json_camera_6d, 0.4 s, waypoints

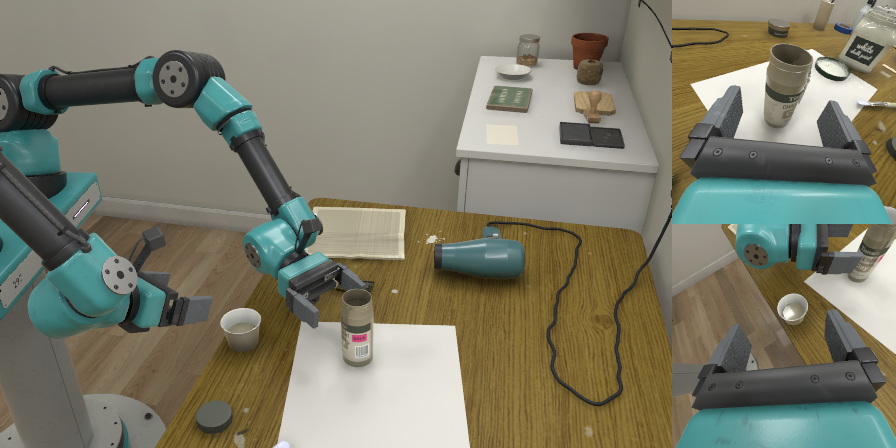R -241 112 1008, 57 5 82, 77 31 -56, 92. L 0 133 1099, 66 48 -58, -75 35 -56, 94. Camera 758, -3 -86 -51
{"right": {"position": [-0.241, 0.112, 1.008], "rotation": [0.276, -0.951, -0.138, 0.770, 0.305, -0.560], "gripper": 0.092}, "left": {"position": [0.000, 0.133, 1.099], "rotation": [0.064, -0.804, -0.591, -0.752, 0.350, -0.558], "gripper": 0.094}}

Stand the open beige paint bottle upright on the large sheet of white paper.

{"right": {"position": [-0.258, 0.095, 0.976], "rotation": [0.297, -0.949, -0.107, 0.771, 0.304, -0.560], "gripper": 0.092}, "left": {"position": [-0.035, 0.057, 1.098], "rotation": [0.156, -0.728, -0.667, -0.755, 0.347, -0.556], "gripper": 0.094}}
